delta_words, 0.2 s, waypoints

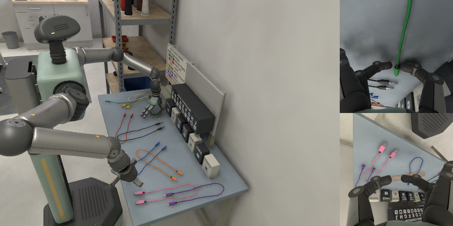R -101 864 666, 16 92 35, -81 -8 58, 18, tips 0 -19 129, 23 100 131, 0 17 130, -23 100 131. L -25 1014 1362, 5 97 -25, 88 8 47, 16, tips 0 18 129, 23 -103 129, 0 -16 131, -23 -102 129. Base. Camera 1020, 4 59 81, 100 -8 0

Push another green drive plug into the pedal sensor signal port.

R right 0 open 1t500500500i500503497m500500500r500503497 L down 4 open 1t500500500i500500500m500500499r500501501 B500500500
